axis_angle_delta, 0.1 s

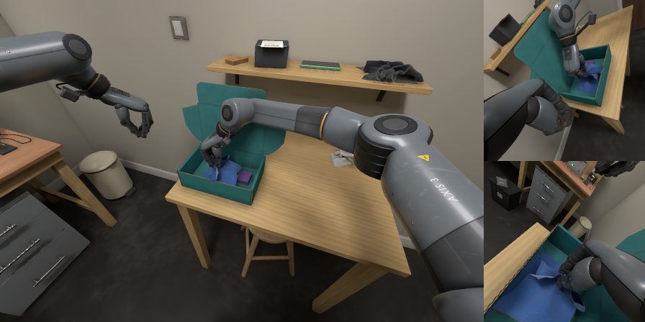R 605 90 858, -5 -14 -99, 33 93 -15, 0, tips 17 41 124, 24 55 126, 6 51 126, -13 48 121. L 597 305 997, -4 8 -100, -50 86 8, 0, tips 16 -42 123, 24 -52 125, 6 -51 125, -13 -52 121. Base. Head 0 42. Camera 134 0 1300, 74 0 -67, 0 -100 0

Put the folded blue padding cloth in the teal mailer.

right position: 0.3 1.0 -1.1; rotation: -1.00 0.01 0.00 1.0; thumb: 0.4 3.1 -1.4; index: -0.1 -2.0 -0.9; middle: 0.0 -1.2 -0.7; ring: -0.1 0.0 0.0
left position: 0.0 0.0 0.0; thumb: 0.1 -0.2 -0.1; index: 0.0 0.2 -0.1; middle: 0.0 0.1 0.0; ring: 0.0 0.0 0.0
head: -0.1 0.0
